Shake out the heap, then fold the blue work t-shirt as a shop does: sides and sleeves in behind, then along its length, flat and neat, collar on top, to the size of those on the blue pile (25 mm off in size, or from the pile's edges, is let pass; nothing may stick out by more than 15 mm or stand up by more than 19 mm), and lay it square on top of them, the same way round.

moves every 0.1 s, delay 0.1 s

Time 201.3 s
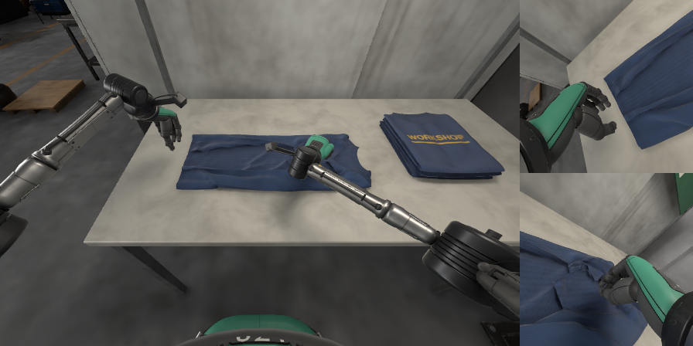C549 R546623375523590537548456576000t515540625i521552626m504550625r487551622l472553609e583583276 L434604373499599486501486401031t515476624i521430625m504430625r487430622l472428609e402565277 E500545

R500513500t502519492i499489495m500495497
R502513501t501509497i499494498m500498499
R501510501t501501500i499497499m501500500
Rt501501500i499497499m501498500r500496500l500497500
R500501500t502515494i499490496m501495498l500496500
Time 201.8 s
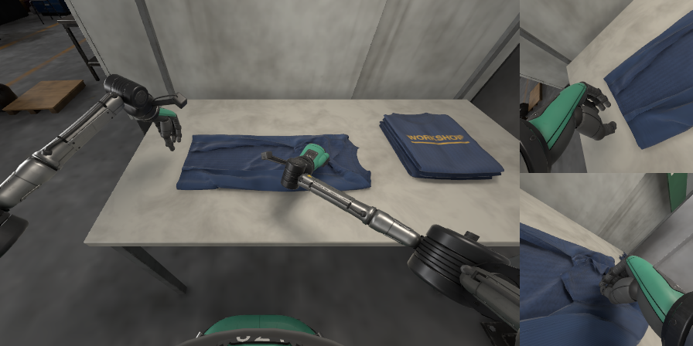C549 R546630375527588538550453573000t514543624i521552625m504549625r487551622l472553609e579585276 L434605373499599486501486401031t515476624i521430625m504430625r487430622l472428609e402566277 E500545

Rt504528486i498483493m500491496
Rt505534480i498479490m500490494
Rt505532481i496480490m501490495
Rt505525484i495483491
Rt506522487
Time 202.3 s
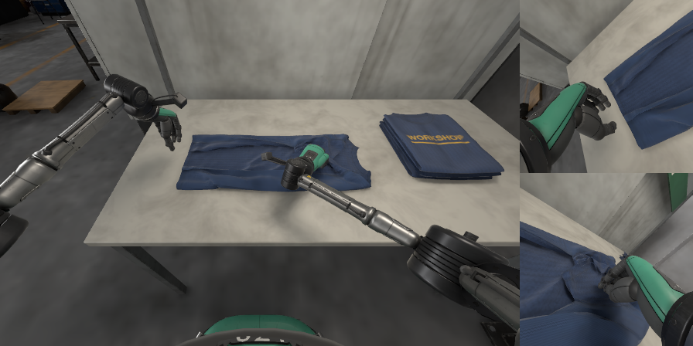C549 R546630375527588538550453573000t513553619i522548624m502547624r487547622l472549609e579585276 L434605373499599486501486401031t515476624i521430625m504430625r487430622l472428609e402566277 E500545

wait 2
R504499505t506522486i497483491
R508499510t506523486m503491495
R510499514
R510499514i497482491
R510498514
